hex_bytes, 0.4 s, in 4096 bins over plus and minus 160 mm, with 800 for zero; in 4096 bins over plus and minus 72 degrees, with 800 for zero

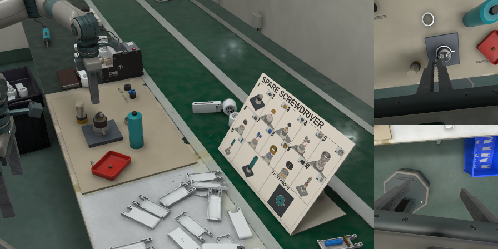R -385 661 714, 0 100 0, 19 0 -98, 128. L -310 754 1268, 0 100 1, 39 1 -92, 10. Base. Camera 897, 0 56 83, 100 0 0

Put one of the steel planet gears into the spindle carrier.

8008008008008008000007D187E8447FB7FD7F2EF5800800800
